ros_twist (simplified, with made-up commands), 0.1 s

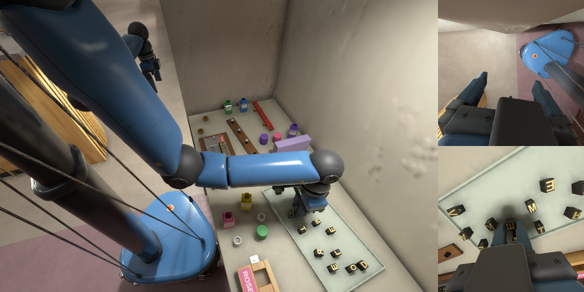R 413 -450 35, 0 0 -100, -46 -89 1, 23. L 299 329 143, 1 1 -100, -56 -83 -1, 94. Base. Camera 91 -536 629, 34 57 -75, 82 -57 -6

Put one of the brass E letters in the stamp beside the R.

right_twist: {linear: {x: 0.002, y: -0.002, z: -0.009}, angular: {x: 0.00, y: 0.00, z: 0.00}}
right_gripper: {position: 0.000}
left_twist: {linear: {x: 0.000, y: 0.000, z: 0.000}, angular: {x: 0.00, y: 0.00, z: 0.00}}
left_gripper: {position: 0.094}
cmd_vel: {linear: {x: 0.000, y: 0.000}, angular: {z: 0.00}}
